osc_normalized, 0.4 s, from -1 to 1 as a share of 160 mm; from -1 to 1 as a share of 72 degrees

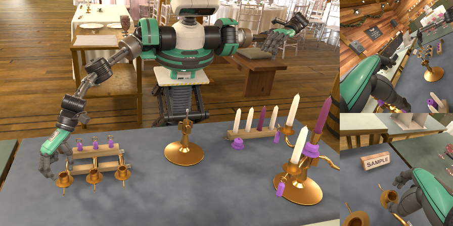R 651 -576 107, 19 14 -97, 51 -86 -3, 43, tips 15 18 124, 24 76 126, 6 76 125, -10 41 65, -22 39 60. L 382 263 392, 25 -44 -87, -43 75 -50, 96, tips 15 12 123, 21 -106 124, 4 -106 125, -13 -107 122, -28 -104 102. Base. Camera 1386 -409 716, -85 21 -49, 22 97 4

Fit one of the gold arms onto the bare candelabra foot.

[-0.005, -0.006, -0.103, 0.002, 0.001, -0.002, 0.41, 0.001, 0.021, 0.000, 0.000, -0.055, 0.000, 0.000, -0.039, 0.000, 0.000, 0.000, 0.000, 0.000, 0.000, 0.000, 0.000, 0.000, 0.000, 0.000, 0.000, 0.000, -1.00, 0.000, 0.000, 0.000, 0.000, 0.000, 0.000, 0.000, 0.000, 0.000, 0.000, 0.000, 0.000, 0.000, 0.000, 0.000, 0.000, 0.000, 0.000]
